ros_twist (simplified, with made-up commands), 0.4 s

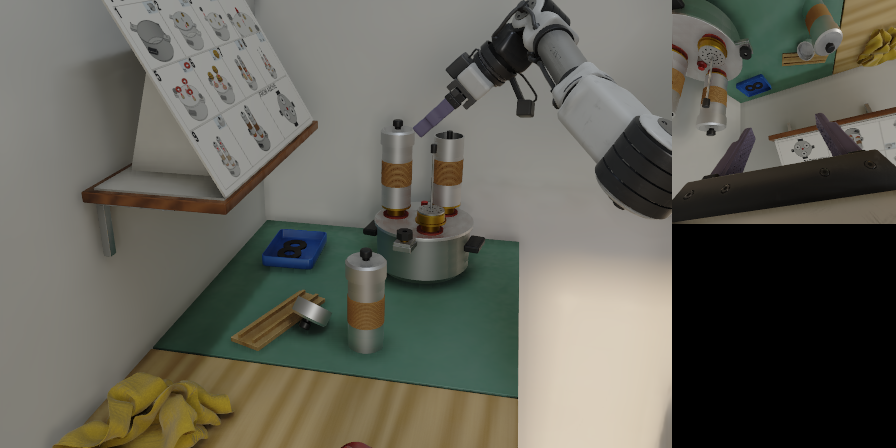R 709 8 358, 71 -1 -70, 2 100 -1, 84. Base. Camera 466 1092 633, 33 -86 -38, -94 -35 -1

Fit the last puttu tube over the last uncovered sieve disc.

twist: {linear: {x: 0.030, y: 0.246, z: -0.073}, angular: {x: 0.00, y: 0.00, z: 0.00}}
gripper: {position: 0.084}
cmd_vel: {linear: {x: 0.000, y: 0.000}, angular: {z: 0.000}}
